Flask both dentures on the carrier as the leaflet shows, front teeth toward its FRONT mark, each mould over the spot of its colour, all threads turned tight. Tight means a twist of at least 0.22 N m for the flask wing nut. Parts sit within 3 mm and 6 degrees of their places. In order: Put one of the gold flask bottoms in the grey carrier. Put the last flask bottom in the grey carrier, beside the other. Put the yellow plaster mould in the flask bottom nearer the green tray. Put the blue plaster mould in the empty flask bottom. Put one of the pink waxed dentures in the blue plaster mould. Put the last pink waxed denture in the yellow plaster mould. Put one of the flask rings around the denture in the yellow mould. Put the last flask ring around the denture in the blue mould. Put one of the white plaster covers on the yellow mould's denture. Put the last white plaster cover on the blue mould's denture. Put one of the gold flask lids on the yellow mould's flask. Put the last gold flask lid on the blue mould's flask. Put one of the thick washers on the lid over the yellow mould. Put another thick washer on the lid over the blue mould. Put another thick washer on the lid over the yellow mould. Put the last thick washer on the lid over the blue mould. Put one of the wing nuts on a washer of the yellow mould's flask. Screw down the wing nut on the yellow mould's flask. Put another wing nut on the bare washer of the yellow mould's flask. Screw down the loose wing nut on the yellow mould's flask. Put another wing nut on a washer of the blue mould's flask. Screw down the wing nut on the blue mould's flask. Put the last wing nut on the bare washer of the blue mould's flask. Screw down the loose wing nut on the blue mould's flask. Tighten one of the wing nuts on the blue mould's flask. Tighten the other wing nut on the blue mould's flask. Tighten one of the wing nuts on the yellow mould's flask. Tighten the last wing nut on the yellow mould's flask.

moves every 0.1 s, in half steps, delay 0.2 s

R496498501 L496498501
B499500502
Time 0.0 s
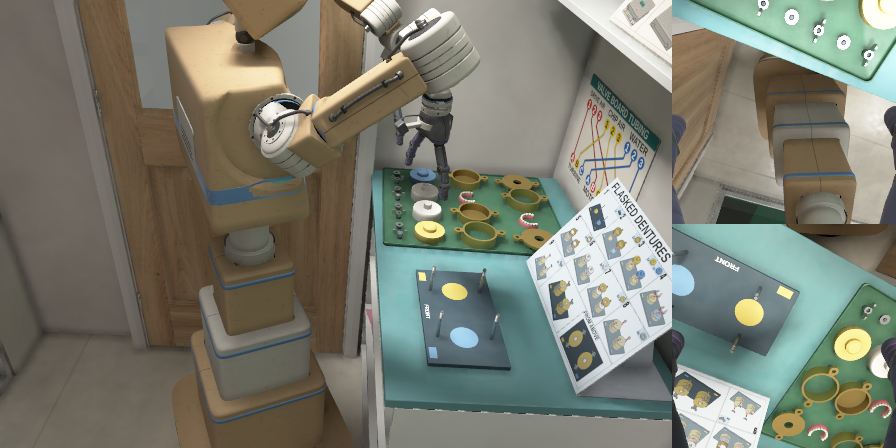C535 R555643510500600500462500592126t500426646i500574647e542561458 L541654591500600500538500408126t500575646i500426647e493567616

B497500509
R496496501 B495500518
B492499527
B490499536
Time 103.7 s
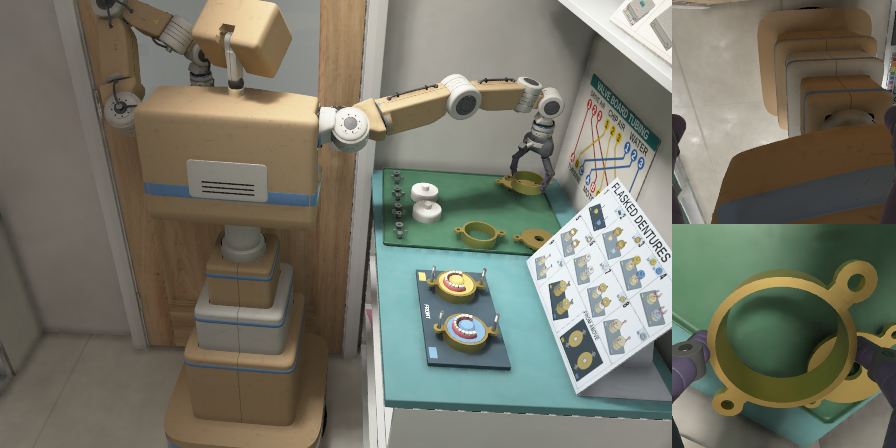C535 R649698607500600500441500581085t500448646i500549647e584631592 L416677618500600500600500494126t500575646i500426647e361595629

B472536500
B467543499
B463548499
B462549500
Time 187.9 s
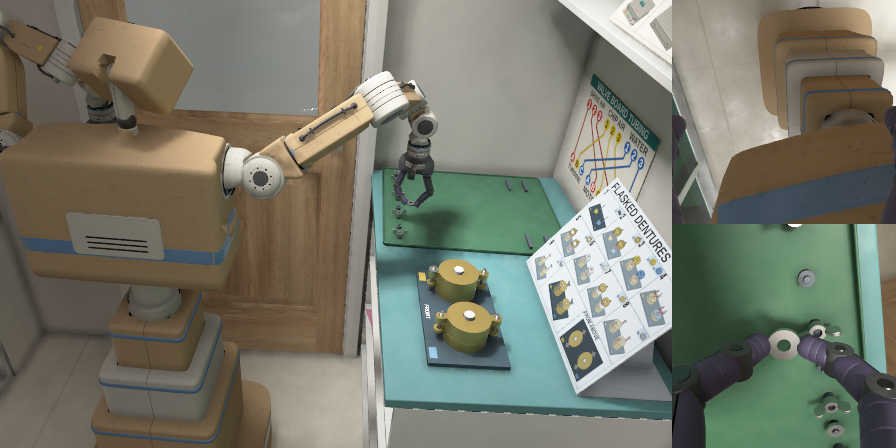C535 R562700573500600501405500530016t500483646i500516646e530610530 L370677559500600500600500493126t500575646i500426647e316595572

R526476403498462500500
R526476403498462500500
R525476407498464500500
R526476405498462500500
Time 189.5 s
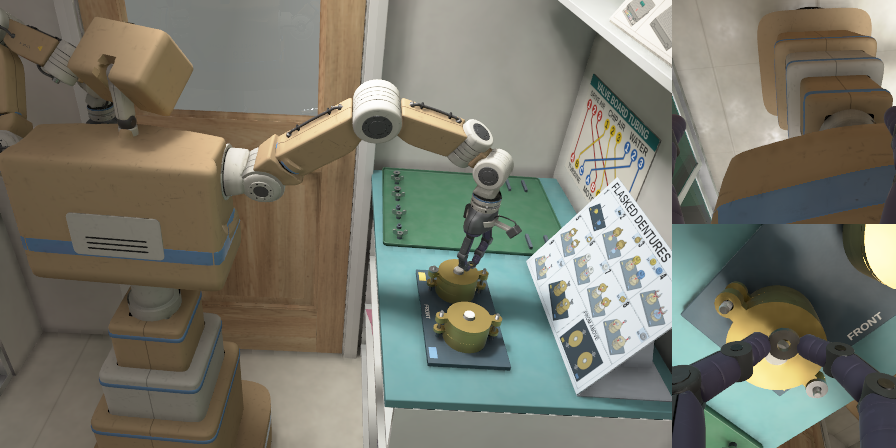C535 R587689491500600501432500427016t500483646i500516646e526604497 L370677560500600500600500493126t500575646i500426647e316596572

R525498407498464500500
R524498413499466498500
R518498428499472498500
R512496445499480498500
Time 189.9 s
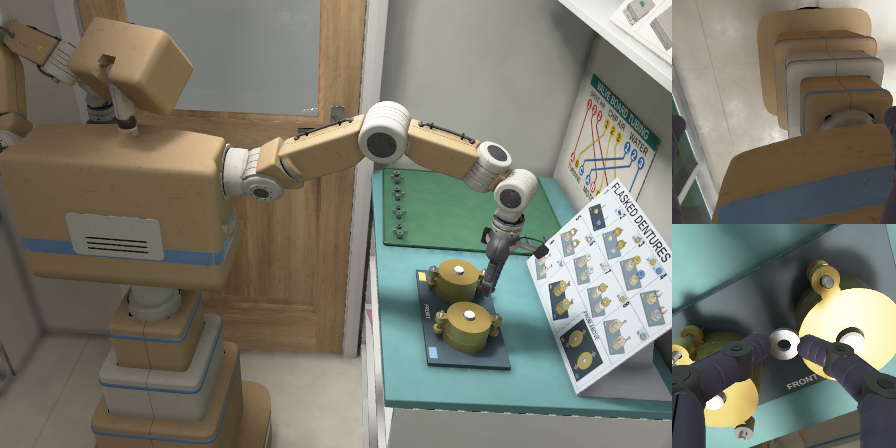C535 R592689474499600500451500413016t500483646i500516646e530611494 L370677560500600500600500493126t500575646i500426647e316596572

R505496470498490500500
R500498490500496500500
hold
R498496500
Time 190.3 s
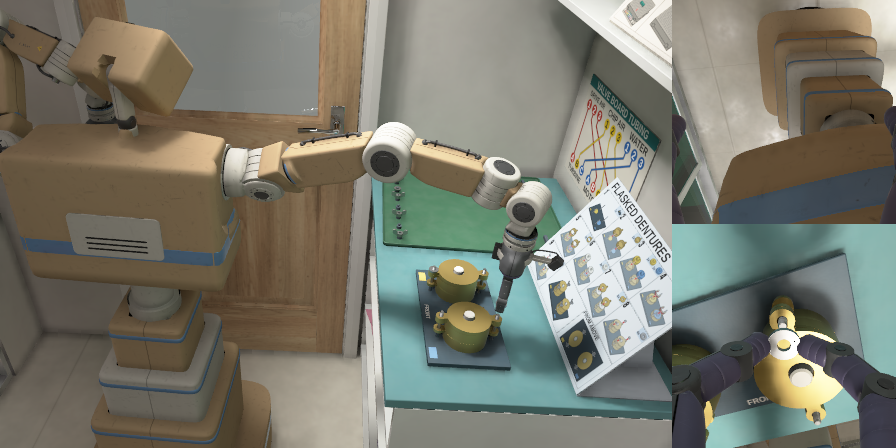C535 R595689465500600500463500407016t500483646i500516646e533619490 L370677559500600500600500493126t500575646i500426647e315596572

hold
hold
R496516499499500498500
R496534499
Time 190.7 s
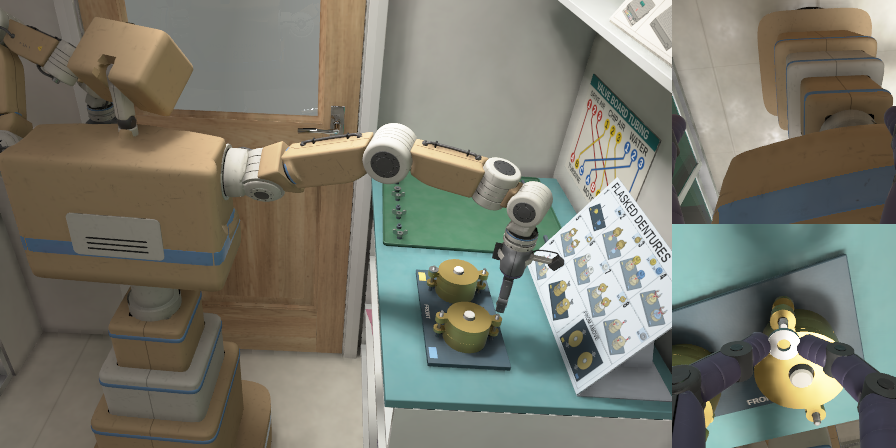C535 R595688465500600500463500407016t500483646i500516646e533620490 L370677560500600500600500493126t500575646i500426647e316596572

R496534499
R496528499
R498522500
R498516500
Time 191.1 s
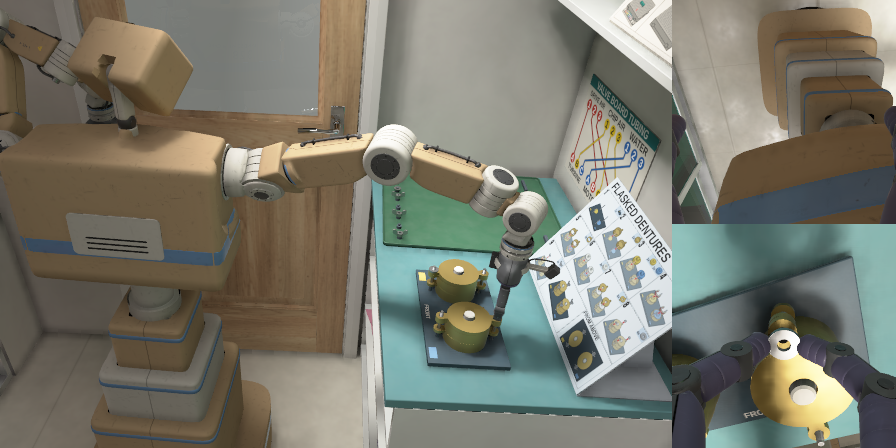C535 R595695465501600500463500407016t500483646i500516646e533620489 L370677560500600500600500493126t500575646i500426647e316596572

R496508499
hold
hold
hold
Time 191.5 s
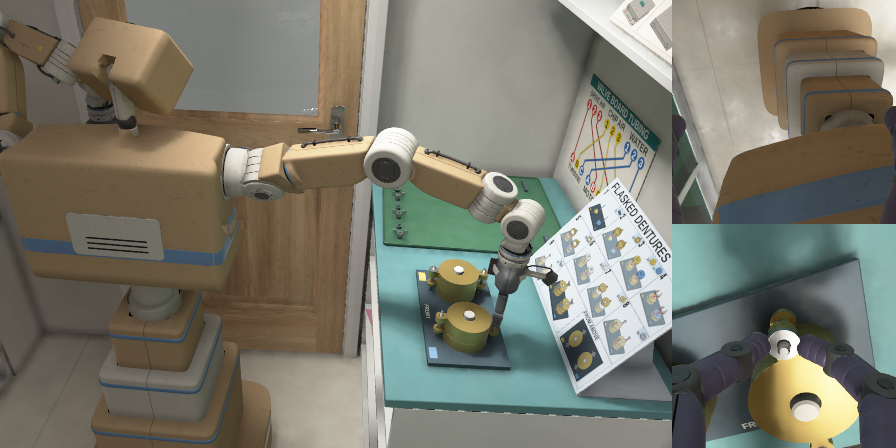C535 R595698465501600500463500407016t500483646i500516646e533622489 L370677560500600500600500493126t500575646i500426647e316596572

Rt500505498i500493498
Rt500502499i500498499
Rt500499500i500501500
Rt500497500i500503500
Rt500495500i500505500
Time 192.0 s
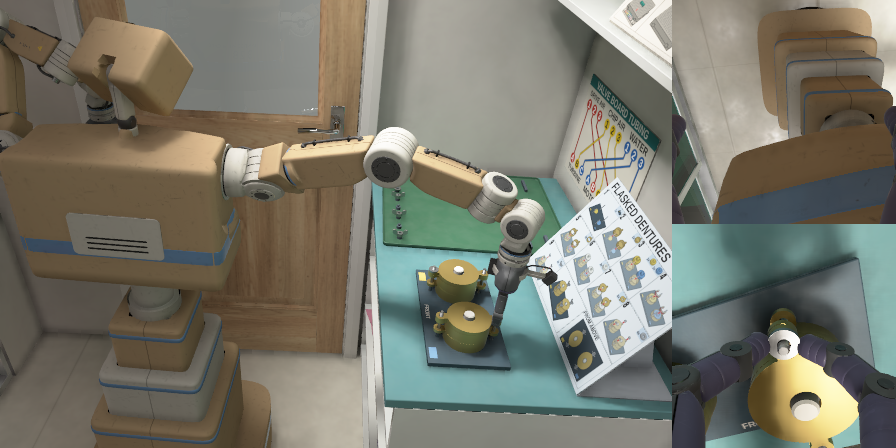C535 R595698465501600499463500407017t500483646i500517647e533622489 L370677560500600500600500493126t500575646i500426647e316596572

Rt500493500i500506500
Rt500495500
Rt500498500
R498492500t500499500
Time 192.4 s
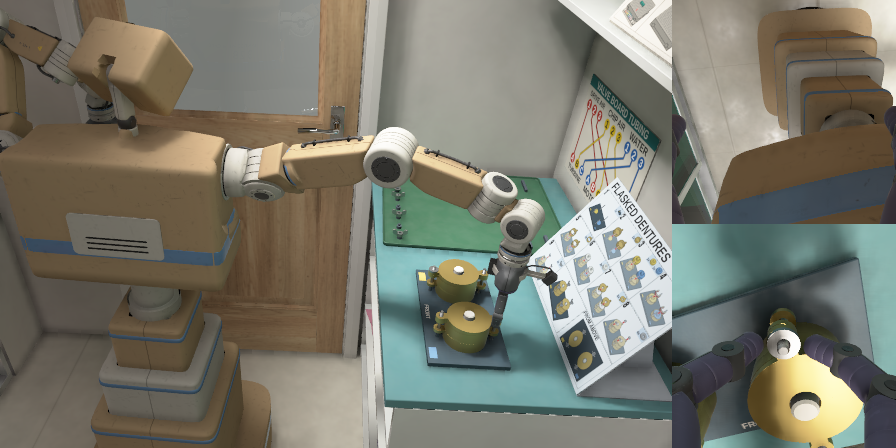C535 R595698465501600499463500407030t500476646i500522647e533622489 L370677560500600500600500493126t500575646i500426647e316596572

R498470500
R495448505500502500500
R485446533500506500500
R477460568502510500500
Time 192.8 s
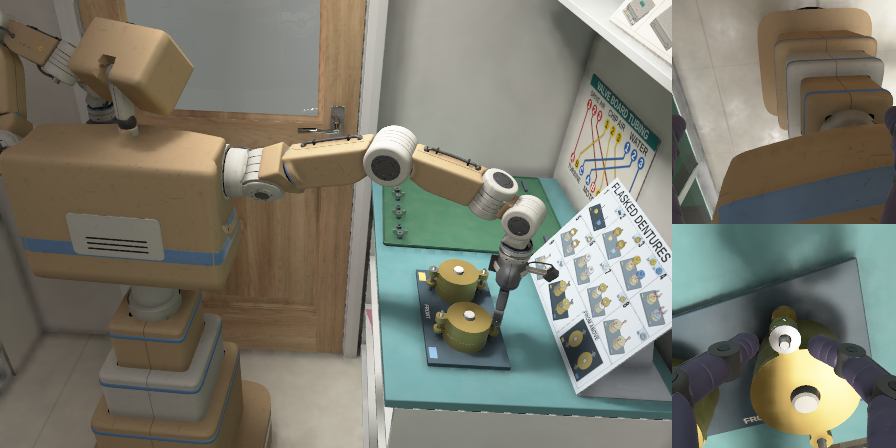C535 R595695465501600499463500407032t500475646i500524647e533621489 L370677560500600500600500493126t500575646i500426647e316596572

R470476594503514503500
R470490604503516503500
R469496608504516501500
R467498605504516501500
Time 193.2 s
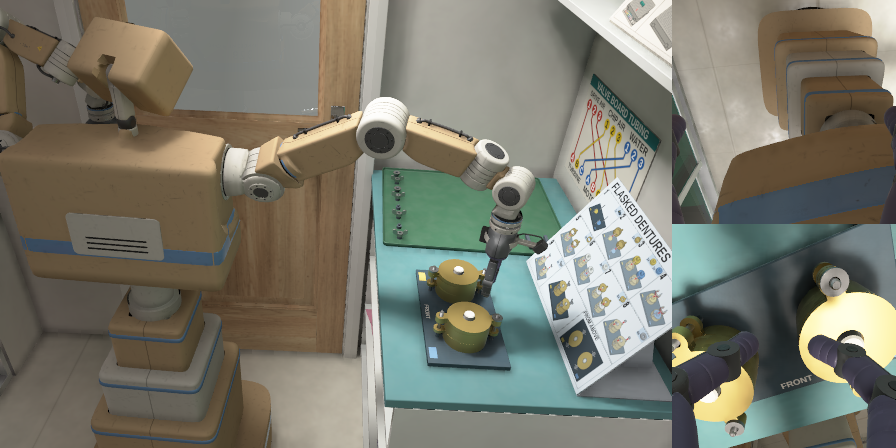C535 R590688480500600500455500411032t500475646i500524647e529609495 L370677560500600500600500493126t500575646i500426647e316596572

R467496605503518503500
R467496605503518503500
R468498603504516501500
R467500605504516501500
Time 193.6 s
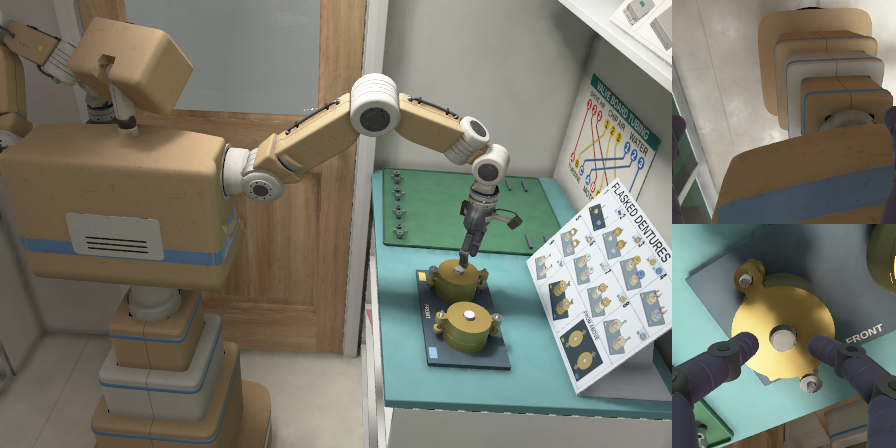C535 R584688502499600501445500417032t500475646i500524647e524601501 L370677560500600500600500493126t500575646i500426647e316596572

R470502604503516503500
R469504606503516503500
R467510605503516503500
R468514601503516503500e516514527
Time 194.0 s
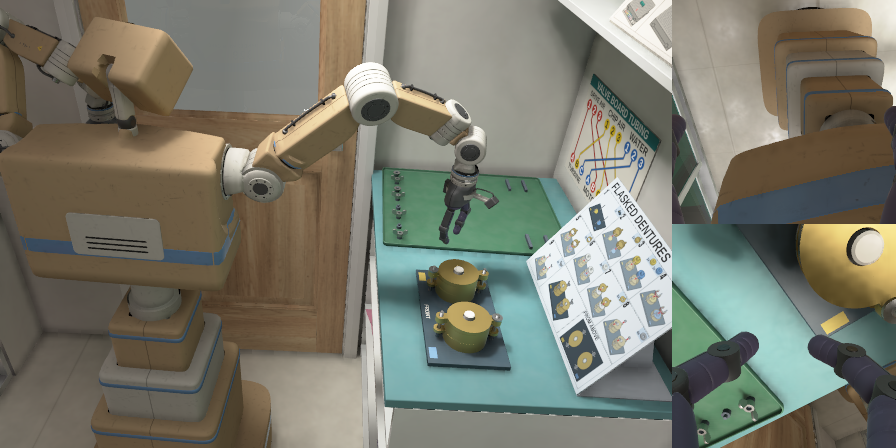C535 R578689525499600502435501424032t500475646i500524647e522598507 L370677560500600500600500493126t500575646i500426647e316595572

R468516603504516501500
R470516602504516501500
R468516601501516502500
R468516601501516502500
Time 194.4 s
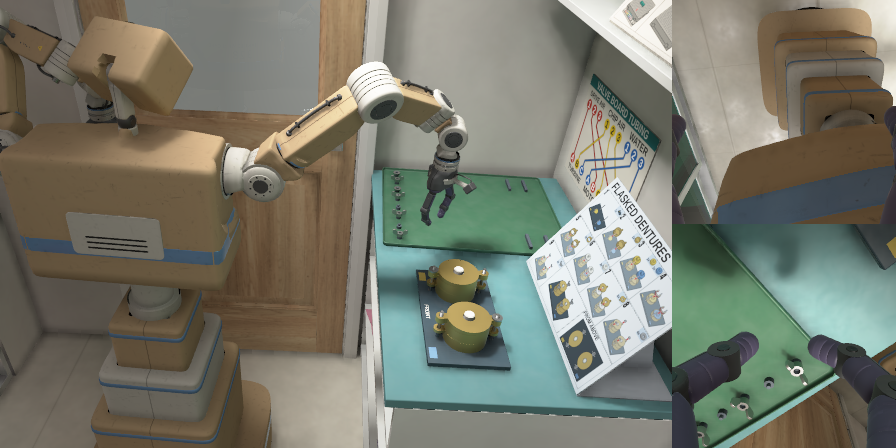C535 R571693550498600504426501433032t500475646i500524647e525601516 L370677560500600500600500493126t500575646i500426647e316595572

R468518601504516501500
R471518600504516501500
R470516602504516501500
R471516600504516501500
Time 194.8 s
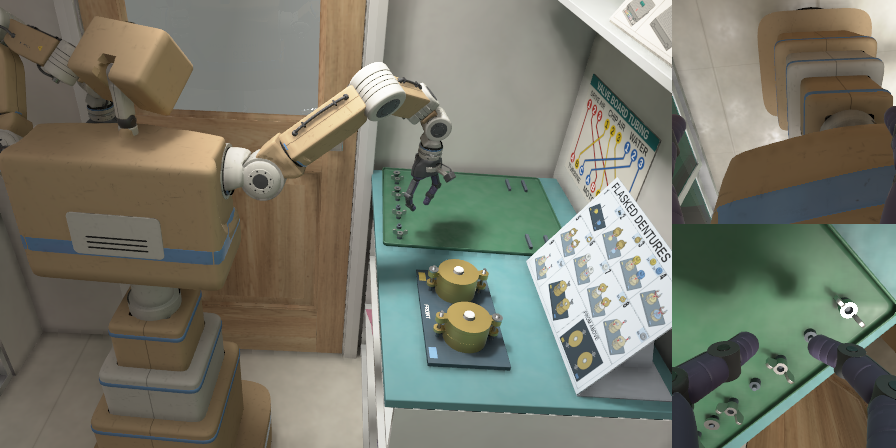C535 R565697569497600505419501441032t500475646i500524647e527604525 L370677560500600500600500493126t500575646i500426647e316595572

R469516597504516501500
R473514592503514503500
R477510577504512501500
R482508557504508501500
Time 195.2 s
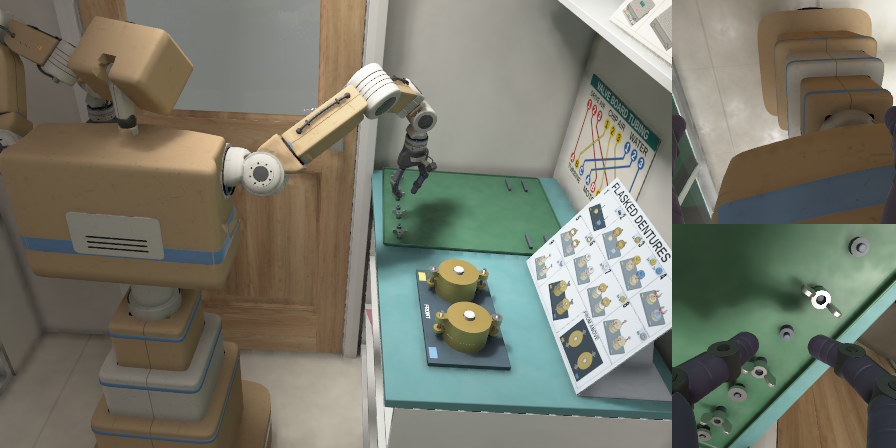C535 R559701591496600506413500451032t500475646i500524647e526610540 L370677560500600500600500493126t500575646i500426647e316595572

R489502528502504500500
R496498507
hold
hold
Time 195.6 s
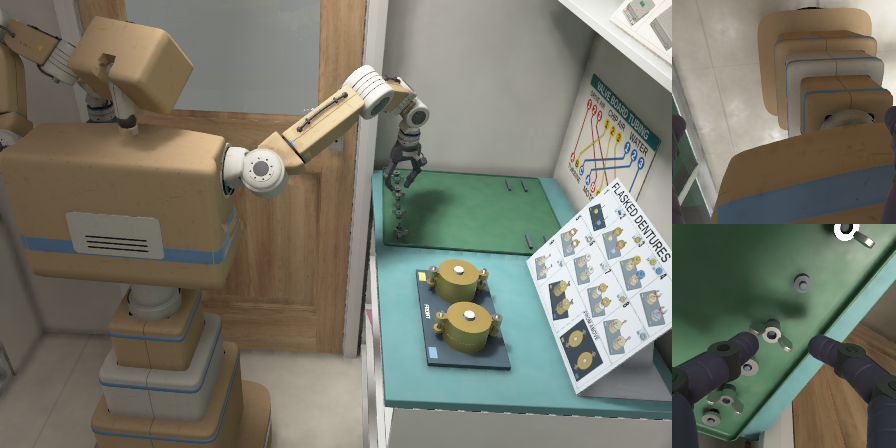C535 R556703601496600507410499456032t500475646i500524647e524614549 L370677560500600500600500493126t500575646i500426647e316595572

hold
B504500500
B512500500
B522500500
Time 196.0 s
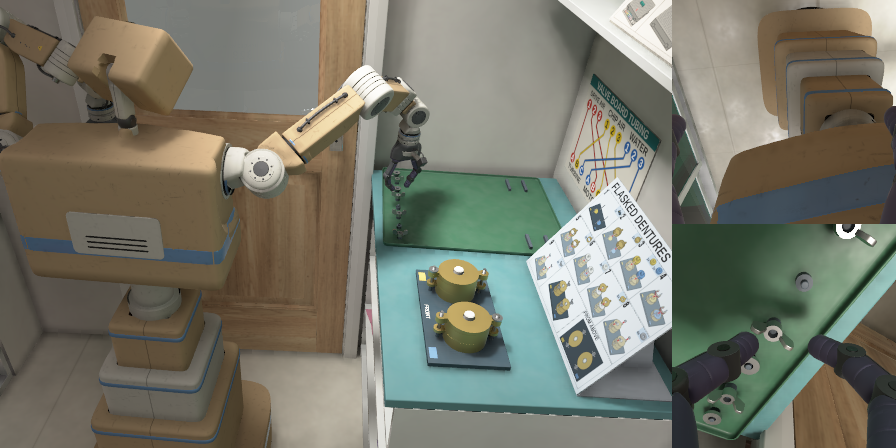C535 R556703601496600508410500456032t500475646i500524647e524614550 L370677560500600500600500493126t500575646i500426647e316595572

B530500501
B536500501
B540500501
B543500501
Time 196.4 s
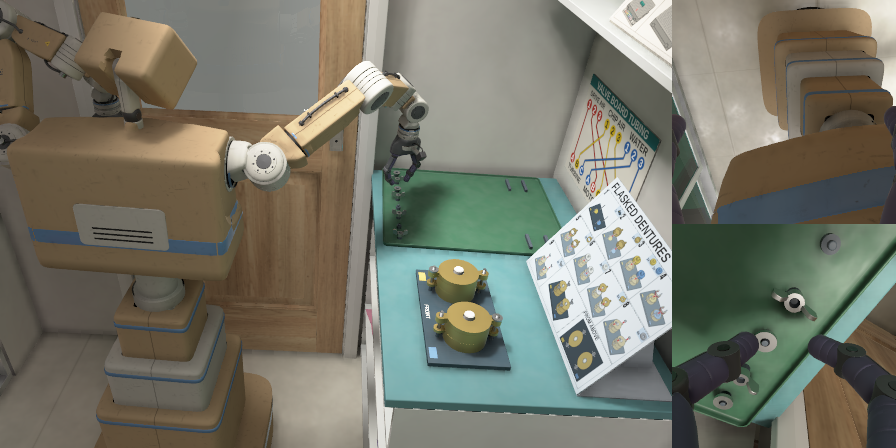C535 R557703614496600507410500455032t500475646i500524647e524615562 L371677572500600500600500493126t500575646i500426647e317595584

B543500501
B541500500
B538500500
B532500501
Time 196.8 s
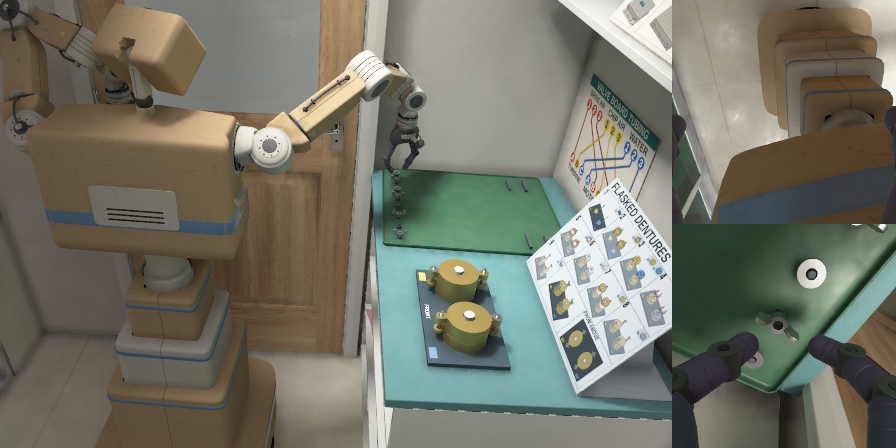C535 R558703632496600507411500455032t500475646i500524647e526614580 L372677590500600500600500493126t500575646i500426647e318595601

B525499501
B516499500
hold
hold
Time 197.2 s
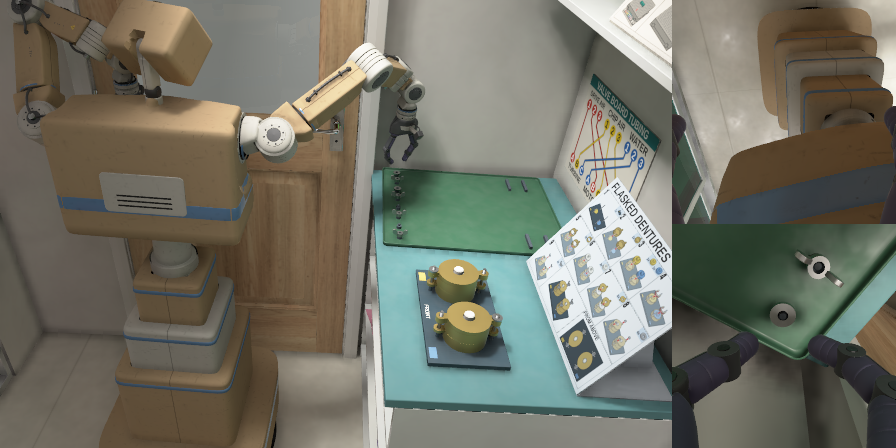C535 R559703642496600507411500455032t500475646i500524647e526614589 L373677600500600500600500494126t500575646i500426647e318595610

R495498495
R496514493
R496532491
R496540491
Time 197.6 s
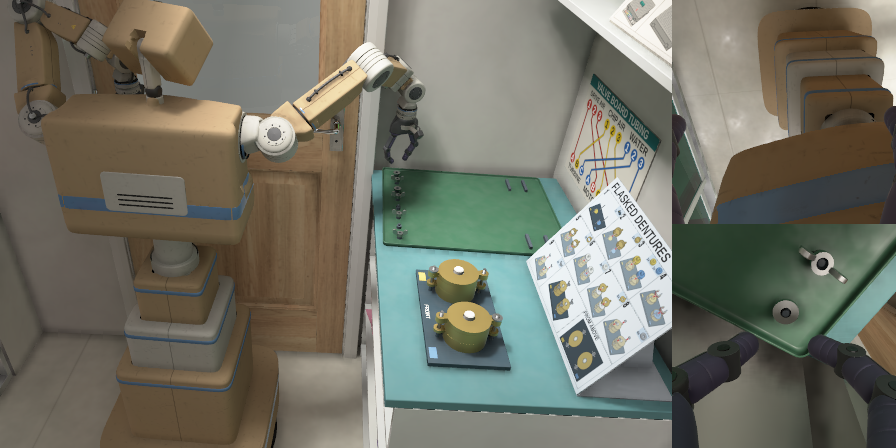C535 R559703642496600508411500455032t500475646i500524647e527614590 L373677600500600500600500493126t500575646i500426647e319595612

R498538493
R497528495
R497518497
R496506499
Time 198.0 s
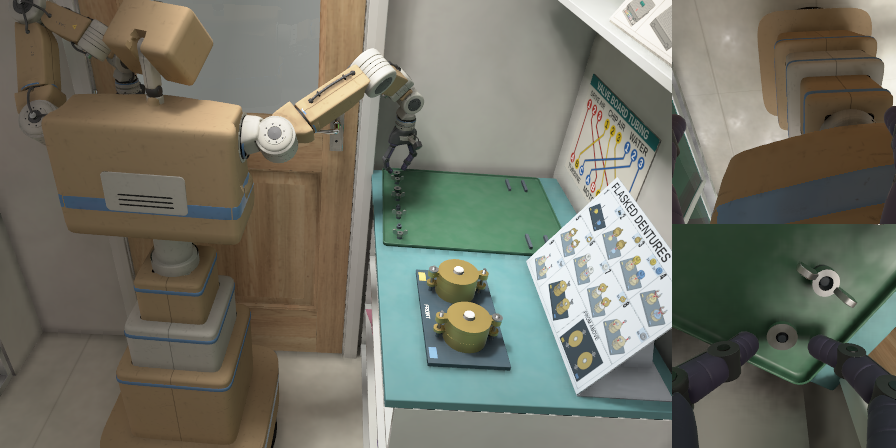C535 R558712641496600507411499455032t500475646i500524647e529618590 L373677600500600500600500494126t500575646i500426647e319595612

hold
hold
R499496498t500506500i500494500
Rt500502500i500498500
Rt500505499i500493498
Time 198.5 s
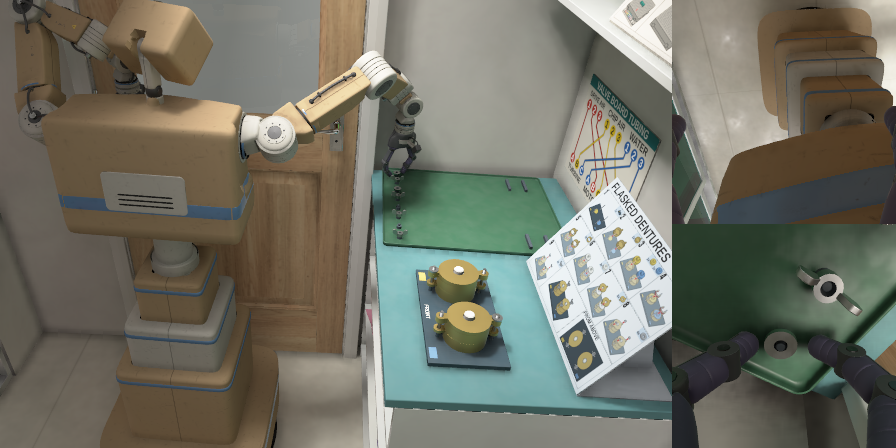C535 R558714641496600507411500455032t500475646i500524647e529619590 L373677600500600500600500494126t500575646i500426647e319595612

Rt500505500i500495500
Rt500504500
Rt500504501i500497501
Rt500501500i500499500
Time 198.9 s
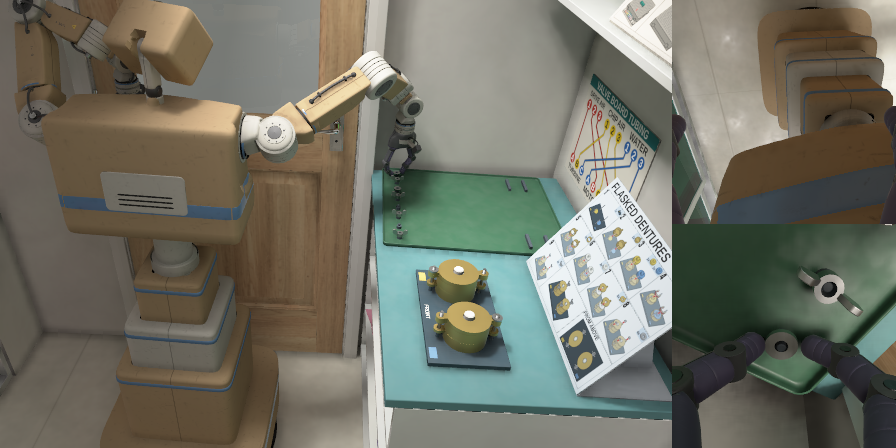C535 R558714641496600507411500455021t500480645i500518646e529619590 L373677600500600500600500494126t500575646i500426647e319595612

Rt500504498i500494497
Rt500506497i500490496
R497488497i500491496
R497478497t500507498i500491497
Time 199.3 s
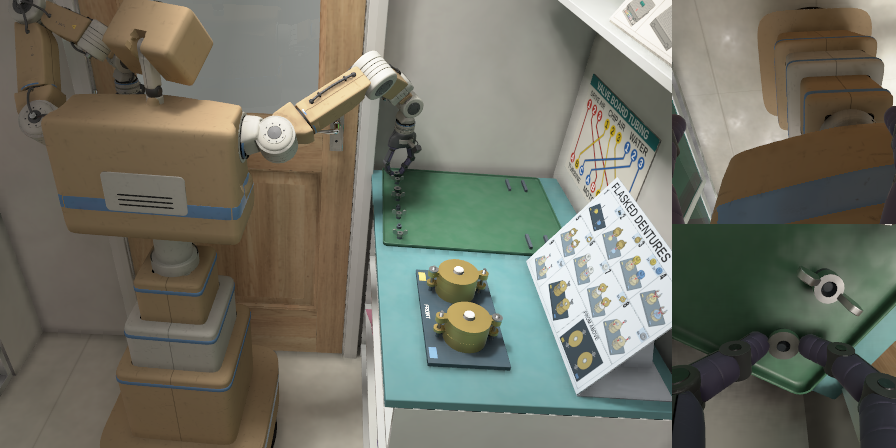C535 R558714641496600507411500455018t500482646i500517647e529619590 L373677600500600500600500494126t500575646i500426647e319595612

R499468498
R498462500
R498458500t500506498
R497460497
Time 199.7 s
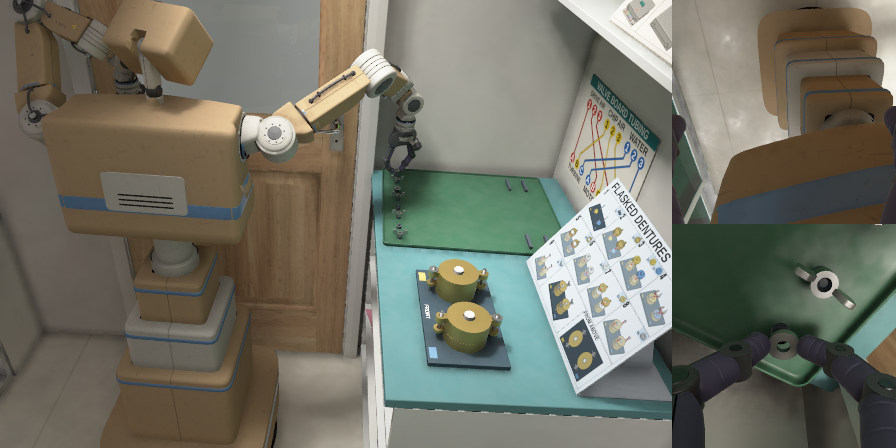C535 R558711641496600508411500455016t500483646i500516646e529617590 L373677600500600500600500494126t500575646i500426647e319595612

R497474497
R497488497
R499496498
hold
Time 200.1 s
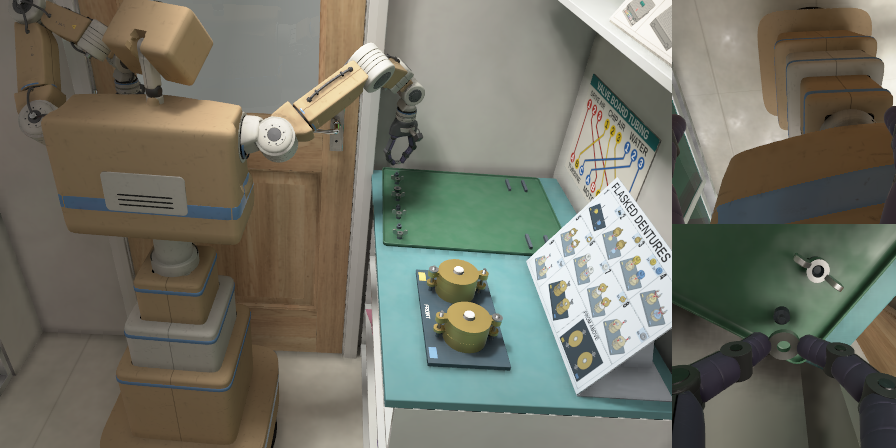C535 R558704641496600508411500455016t500483646i500516646e527614589 L373677600500600500600500494126t500575646i500426647e319595612

hold
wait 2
R498496500
hold
hold
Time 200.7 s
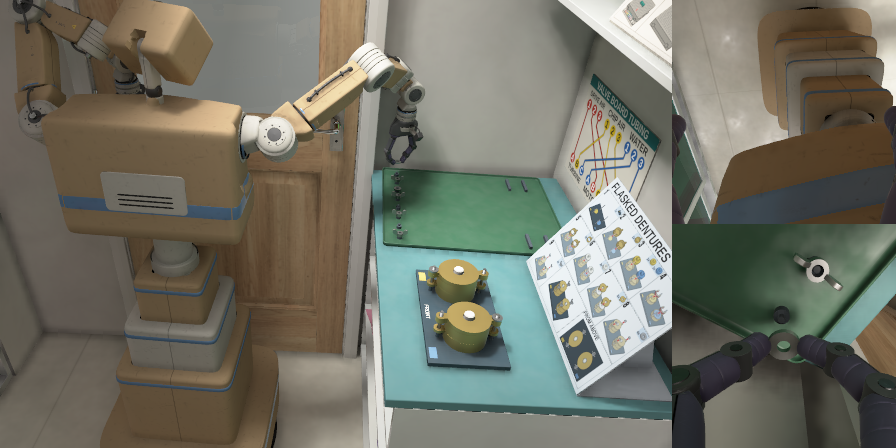C535 R558704641496600507411500455016t500483646i500516646e527614589 L373677600500600500600500494126t500575646i500426647e319595612

hold
R505492472500494500500
R512488443500488500500
R519484414500482498500
R524484397500478500500
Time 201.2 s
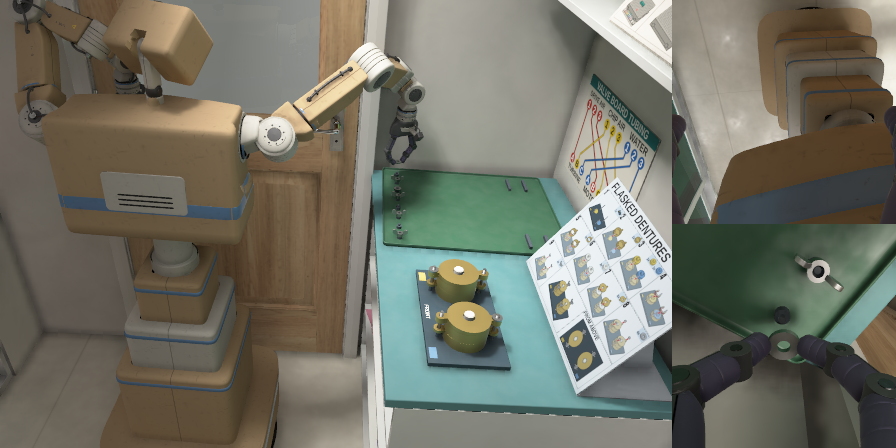C535 R559704639496600507411500454016t500483646i500516646e528613588 L373677600500600500600500494126t500575646i500426647e319595612

R526482389500476500500
R526482387498476500500
R526482389498476500500
R526482387498476500500
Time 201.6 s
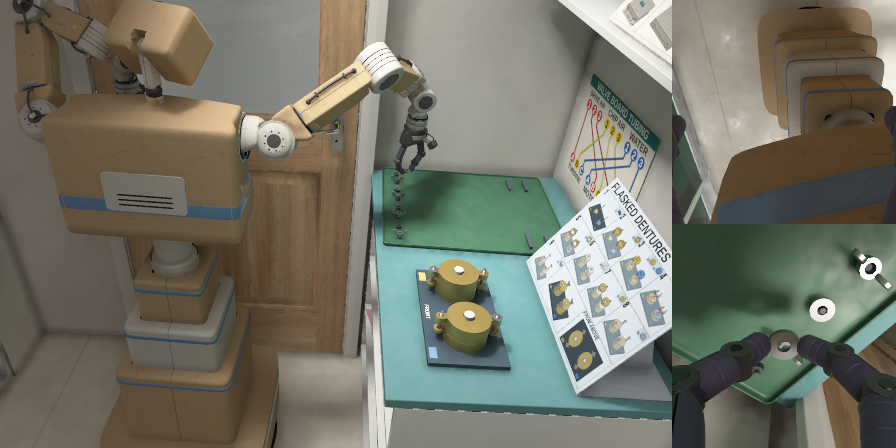C535 R564701620495600508419500441016t500483646i500516646e531608572 L373677600500600500600500494126t500575646i500426647e319595612

R526482387498474500500
R526482389496476499500
R526482387498476500500
R528482387499476498500
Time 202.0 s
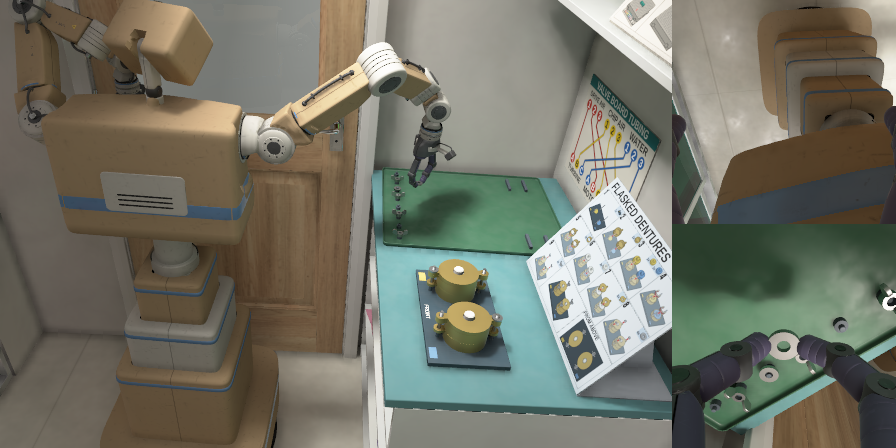C535 R570698597494600507431501428016t500483646i500516646e531604558 L373677600500600500600500494126t500575646i500426647e318595612

R528482387499476498500
R526482389498476500500
R526482387498476500500
R528482389498476500500
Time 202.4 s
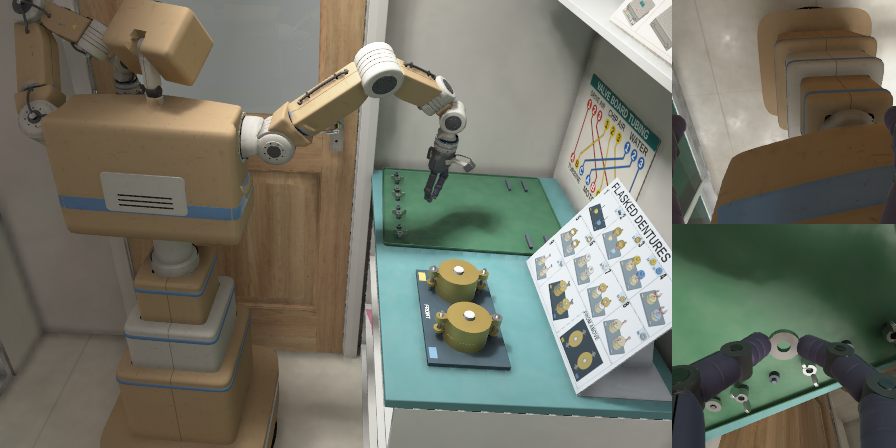C535 R577695574494600505444501417016t500483646i500516646e528601549 L373677600500600500600500494126t500575646i500426647e318595612

R528482387498474500500
R528482389498474500500
R526484389500476500500
R526484389500476500500
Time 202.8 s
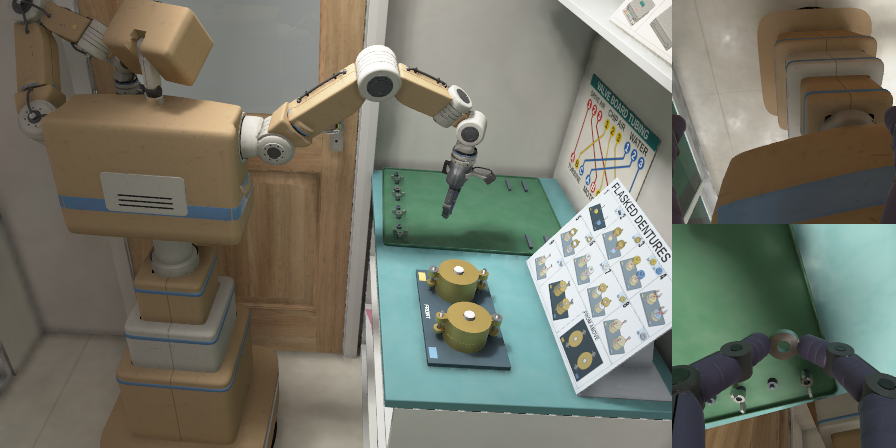C535 R583692550493600503460500408016t500483646i500516646e528602544 L373677600500600500600500494126t500575646i500426647e318595612

R528486387498476500500
R528488389498476500500
R527492391500478500500
R526494395500478500500
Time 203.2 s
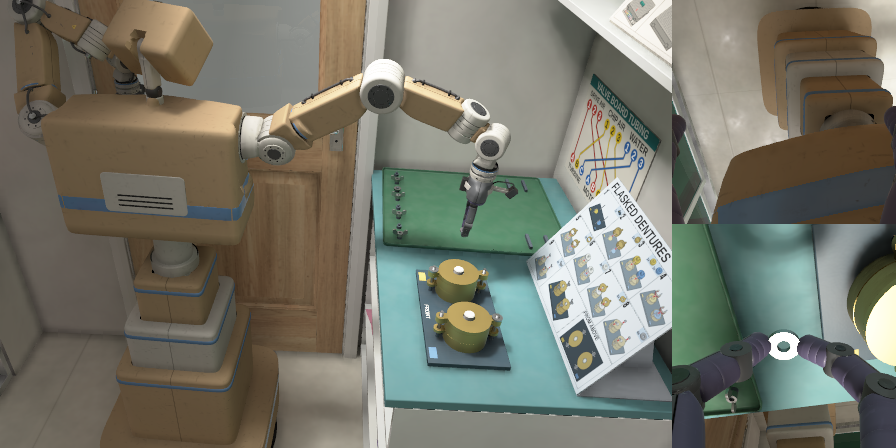C535 R589689527492600502477500403016t500483646i500516646e532608539 L373677600500600500600500494126t500575646i500426647e318595612

R522498411498480500500
R517498434498486500500
R508498467499492498500
hold
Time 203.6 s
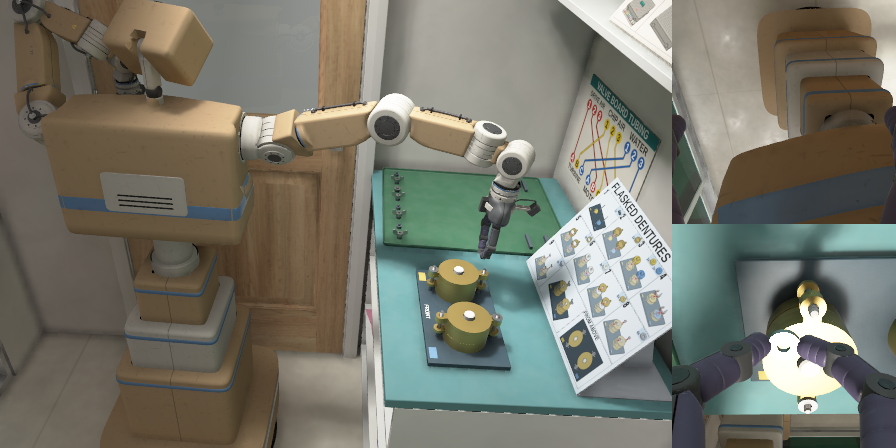C535 R595688506491600502493501400016t500483646i500516646e537624530 L373677600500600500600500494126t500575646i500426647e318596612

R496496499
hold
R496500499
R494518499498500500500
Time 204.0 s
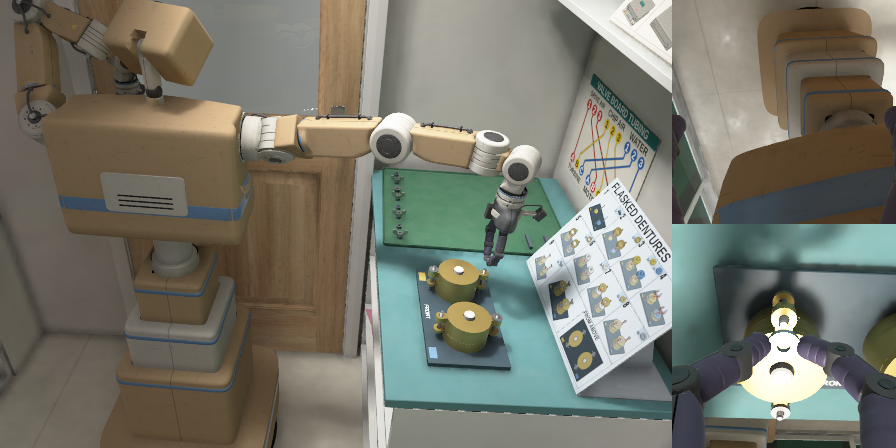C535 R596688502492600501497501400016t500483646i500516646e539631528 L373677600500600500600500494126t500575646i500426647e318596612

R492534500
R494532500
R496526499
R498520500
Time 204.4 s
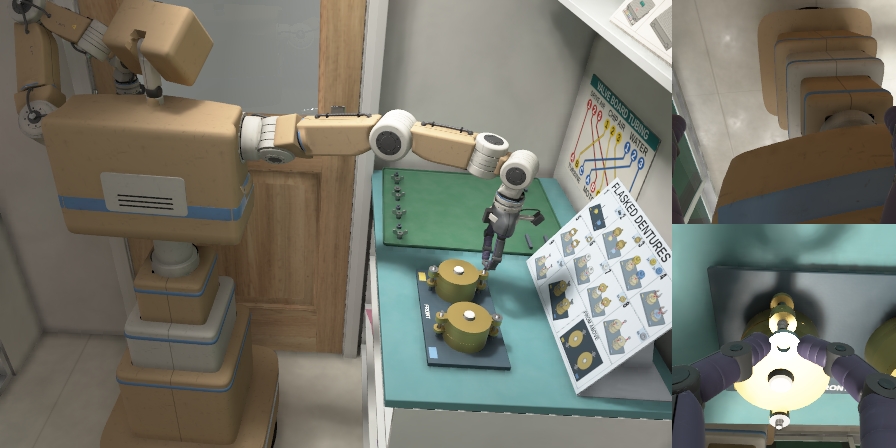C535 R596692502492600500496500400016t500483646i500516646e538629529 L373677600500600500600500494126t500575646i500426647e318595612

R496516499
R496508499
hold
hold
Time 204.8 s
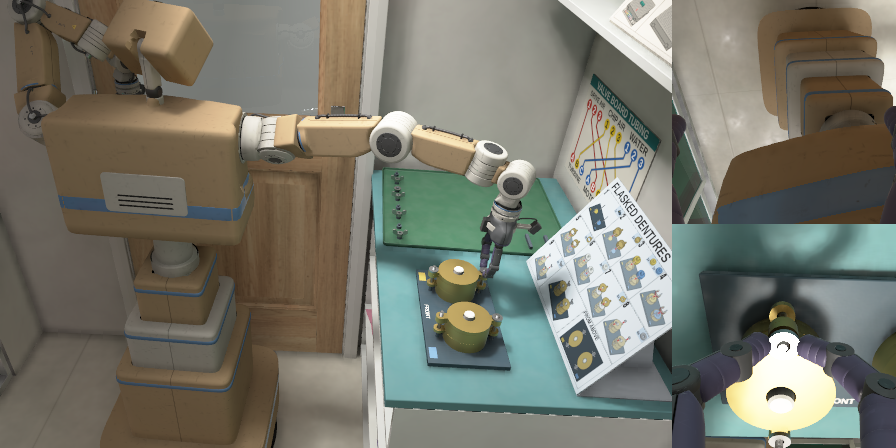C535 R596698502492600500496500400016t500483646i500516646e539630528 L373677600500600500600500494126t500575646i500426647e318595612

Rt500505498i500493498
R496498499t500502499i500498499
Rt500499500i500501500
Rt500497500i500503500
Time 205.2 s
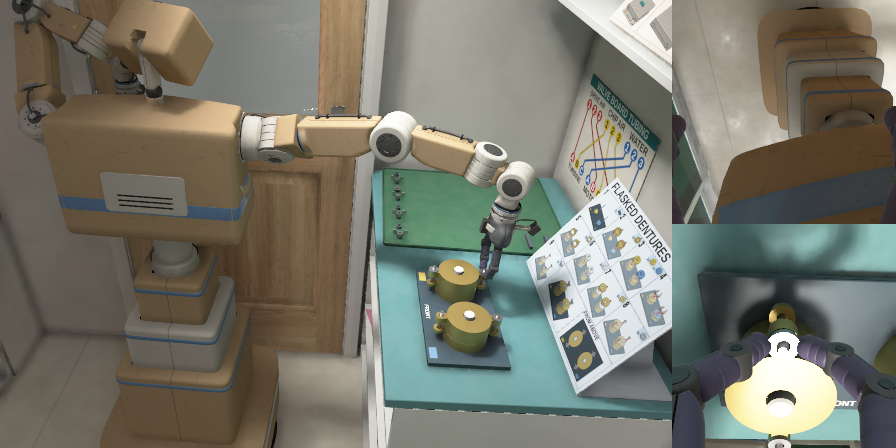C535 R596698502492600500496500400016t500483646i500516646e539630528 L373677600500600500600500494126t500575646i500426647e318595612

Rt500495500i500505500
Rt500494500i500506500
hold
hold
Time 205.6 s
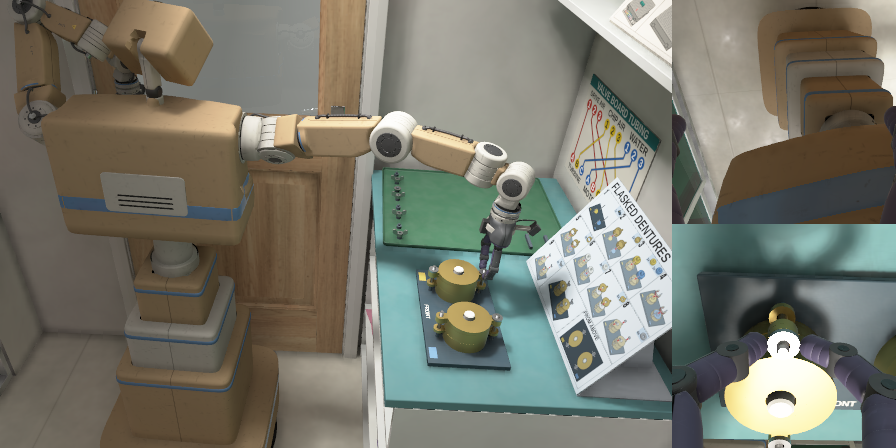C535 R596698502492600500496499400022t500480646i500519646e539630528 L373677600500600500600500494126t500575646i500426647e318595612

R496492499
R496470499
R495448505500502500500
R489446534500510498500
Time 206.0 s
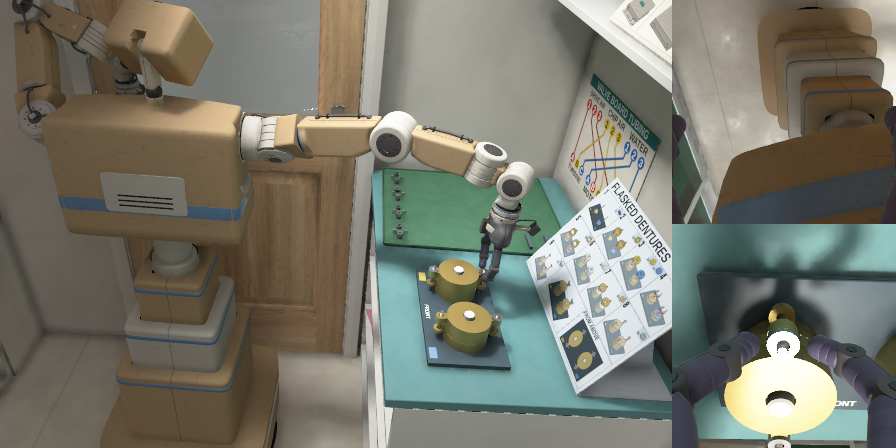C535 R596698502492600500496499400031t500476646i500523646e539630528 L373677600500600500600500494126t500575646i500426647e318595612

R481460567500518498500
R476476595499522498500
R476492605498524500500
R475502607500526500500
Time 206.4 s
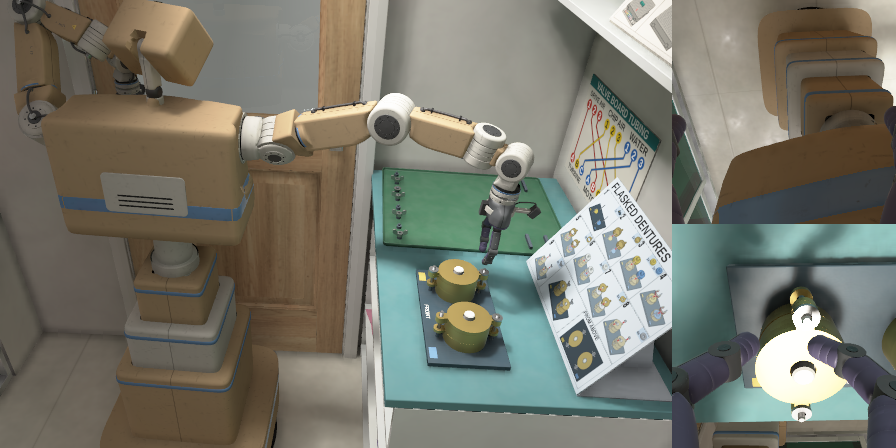C535 R594689508493600500490499401031t500476646i500523646e536618533 L373677600500600500600500494126t500575646i500426647e318595612

R476508605500528498500
R476510603500528498500
R476510603500526498500e493484521
R476510603500526498500
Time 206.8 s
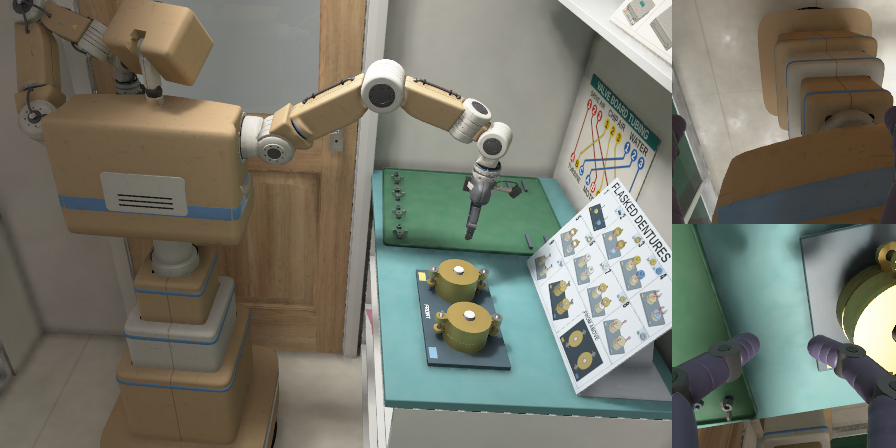C535 R590689531494600499472497404031t500476646i500523646e531606542 L373677600500600500600500494126t500575646i500426647e319595612

R476512603500526498500
R477512601500526500500
R476512603500526500500
R476512605500526498500
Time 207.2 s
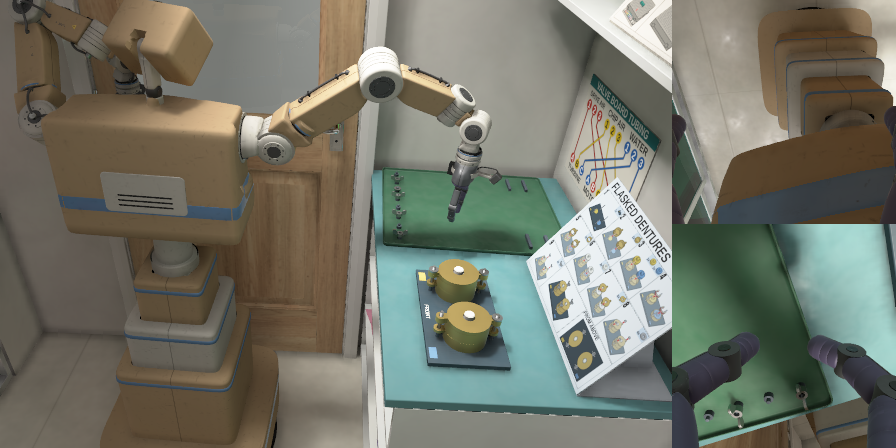C535 R585692553496600499454497411031t500476646i500523646e529602547 L373677600500600500600500494126t500575646i500426647e318595612

R476512605500526498500
R476512603502526499500
R476512603502526499500
R476512603500526498500
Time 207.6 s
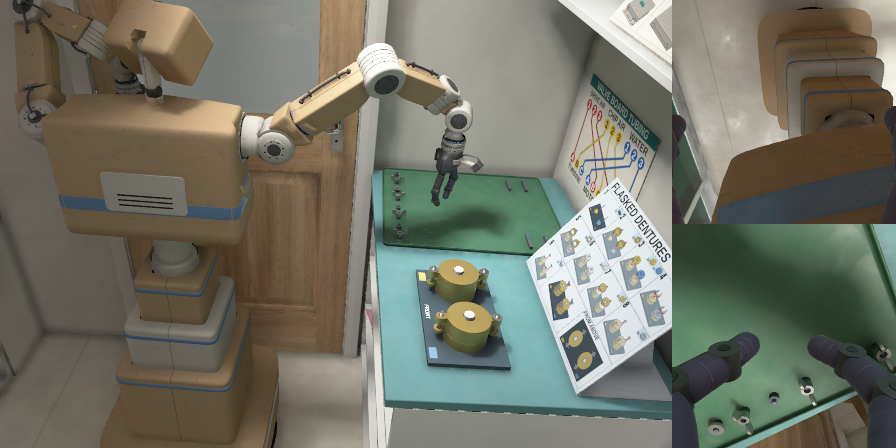C535 R580695575497600499438497422031t500476646i500523646e530603554 L373677600500600500600500494126t500575646i500426647e318595612

R477512601500526498500
R477510601501526496500
R477510601502526499500
R478510597502526499500
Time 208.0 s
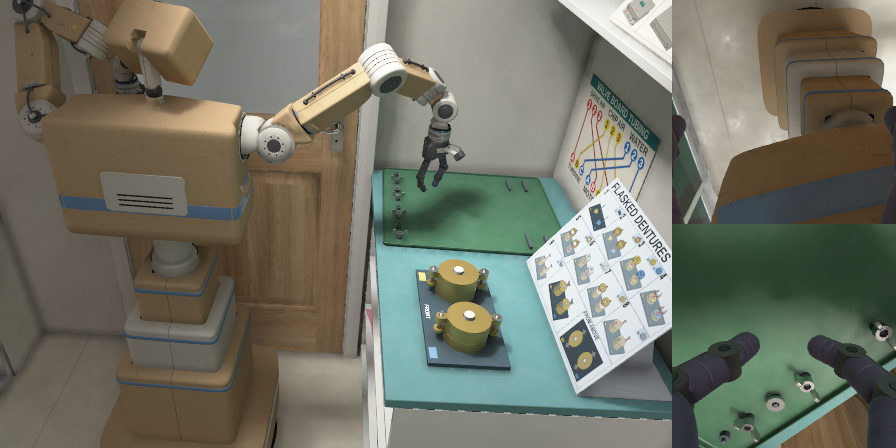C535 R576699597498600499424498435031t500476646i500523646e532607565 L373677600500600500600500494126t500575646i500426647e318595612

R479512592502524499500
R482508578500518498500
R486504556500514498500
R491500529
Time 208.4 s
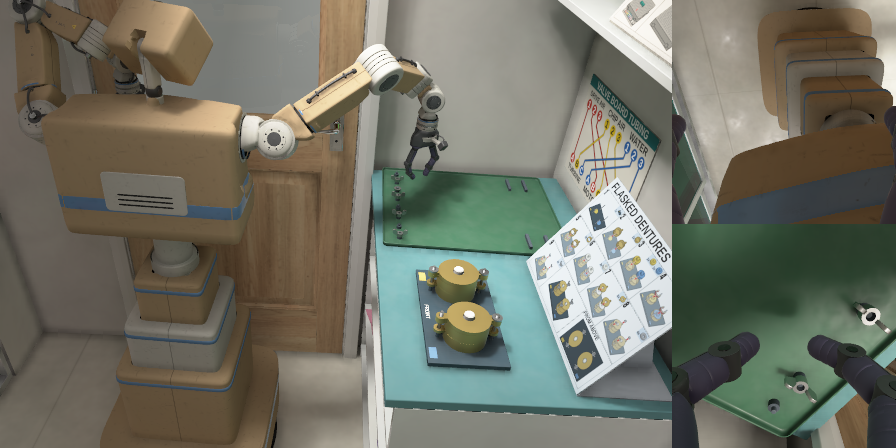C535 R571702618499600499413499450031t500476646i500523646e531612580 L373677600500600500600500494126t500575646i500426647e318595612

hold
hold
hold
R499496498 B500501500
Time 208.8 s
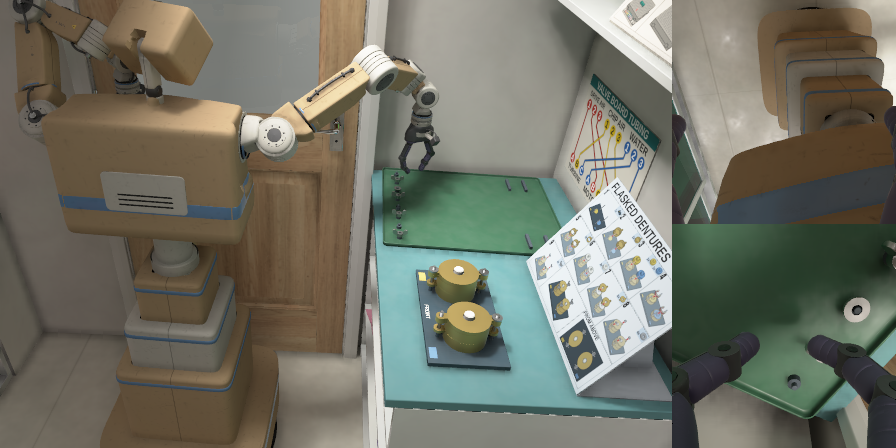C535 R570703627500600499410499456031t500476646i500523646e529614586 L373677600500600500600500494126t500575646i500426647e319595612

B495508500
B485518499
B478527499
R492490492502500499500 B477528499
